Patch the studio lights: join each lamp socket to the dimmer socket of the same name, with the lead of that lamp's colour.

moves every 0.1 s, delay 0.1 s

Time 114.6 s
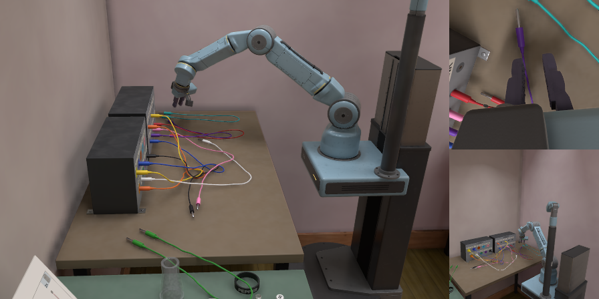C525 R448668711471590532574500567020e535588674

R495518499
R497512503
hold
hold
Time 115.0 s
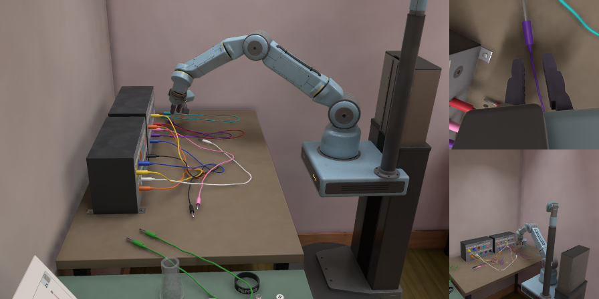C525 R446674708472590533576500565020e531592672

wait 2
R500500499
R499500499
R499500499
hold
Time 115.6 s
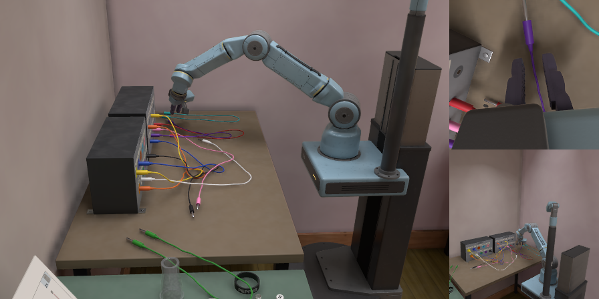C525 R446674708472590533576500565020e531592671

hold
R497508503499501499500
R493517506499503499500e491517508
R490525509
